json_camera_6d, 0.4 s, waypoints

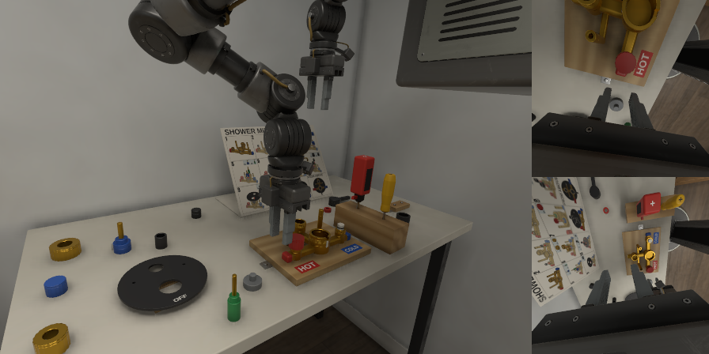R 139 -194 764, -4 96 29, 64 25 -73, 37. L 32 123 610, -4 96 29, 59 26 -76, 32. Base. Camera 386, 4 -96 -29
{"right": {"position": [0.139, -0.194, 0.764], "rotation": [0.765, -0.152, 0.626, 0.642, 0.247, -0.726], "gripper": 0.037}, "left": {"position": [0.032, 0.123, 0.610], "rotation": [0.805, -0.137, 0.578, 0.592, 0.255, -0.764], "gripper": 0.032}, "base": [0.000, 0.000, 0.000]}

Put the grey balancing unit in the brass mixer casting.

{"right": {"position": [0.137, -0.194, 0.762], "rotation": [0.765, -0.155, 0.625, 0.643, 0.246, -0.725], "gripper": 0.037}, "left": {"position": [-0.023, 0.161, 0.573], "rotation": [0.821, -0.132, 0.556, 0.570, 0.258, -0.780], "gripper": 0.029}, "base": [0.000, 0.000, 0.000]}
